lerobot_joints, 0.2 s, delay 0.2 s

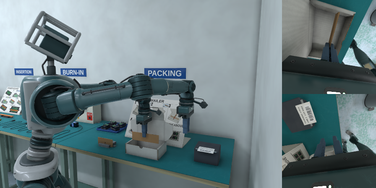R joints 103 25 -110 54 -72 85 -105, 612 -230 190, 0 0 -100, -75 -66 0, 24. L joints 90 11 -98 79 -88 81 19, 491 -4 109, 1 -3 -100, -75 -66 1, 2. Torso joints 433. Base. Camera 67 -1016 493, 37 92 -14, 93 -37 -1
{"right_j1.pos": 103.0, "right_j2.pos": 25.0, "right_j3.pos": -110.4, "right_j4.pos": 53.6, "right_j5.pos": -71.8, "right_j6.pos": 85.2, "right_j7.pos": -105.4, "right_grip.pos": 22, "left_j1.pos": 90.3, "left_j2.pos": 11.2, "left_j3.pos": -97.8, "left_j4.pos": 79.0, "left_j5.pos": -88.1, "left_j6.pos": 80.8, "left_j7.pos": 19.3, "left_grip.pos": 2, "t1.pos": 432.6, "forward.pos": 0.0, "left.pos": 0.0, "turn_left.pos": 0.0}

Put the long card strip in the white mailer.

{"right_j1.pos": 103.0, "right_j2.pos": 25.0, "right_j3.pos": -110.4, "right_j4.pos": 53.6, "right_j5.pos": -71.8, "right_j6.pos": 85.2, "right_j7.pos": -105.5, "right_grip.pos": 22, "left_j1.pos": 86.3, "left_j2.pos": 11.0, "left_j3.pos": -100.1, "left_j4.pos": 76.2, "left_j5.pos": -91.1, "left_j6.pos": 77.0, "left_j7.pos": 17.3, "left_grip.pos": 3, "t1.pos": 432.5, "forward.pos": -0.1, "left.pos": 0.0, "turn_left.pos": 0.0}
